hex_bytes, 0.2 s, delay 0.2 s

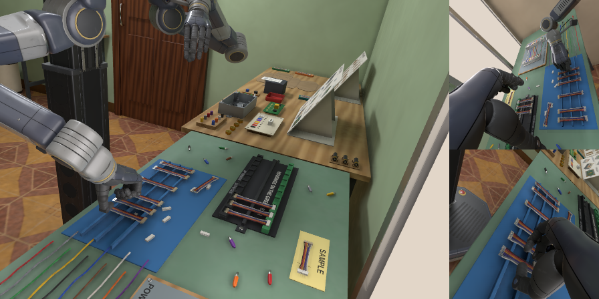R -193 462 594, 1 100 2, 35 -2 94, 9, tips 17 30 107, 18 64 108, 6 43 74, -10 40 66, -22 39 60. L -81 172 933, 1 97 -26, -6 26 96, 96, tips 15 12 123, 21 -106 124, 4 -106 125, -13 -107 122, -28 -104 102. Base. Camera 490, 5 44 90, 99 -12 0

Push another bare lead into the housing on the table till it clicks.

80B80085E800800800E88800800800800800800800800800800800800800800800800800800800800800000800800800800800800800800800800800800800800800800800800
